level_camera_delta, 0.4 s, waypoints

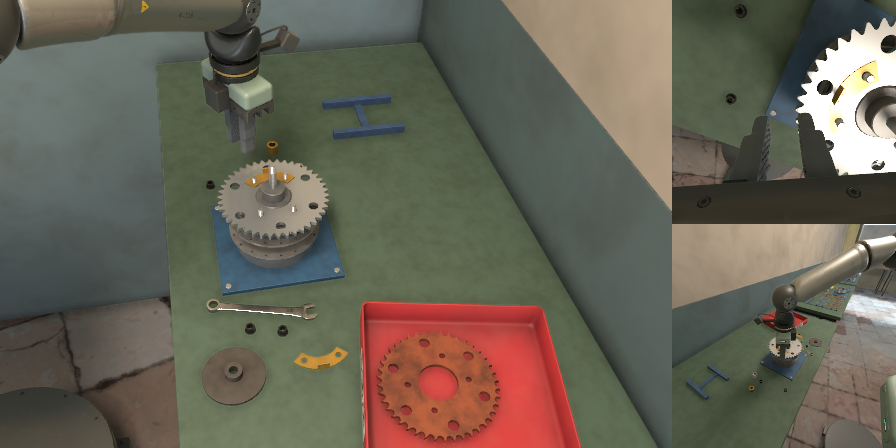R -117 631 770, 0 100 0, 66 0 -75, 22. Camera 777, 3 73 69, 100 -4 0

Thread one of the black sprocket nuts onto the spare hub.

R442547540500423501500
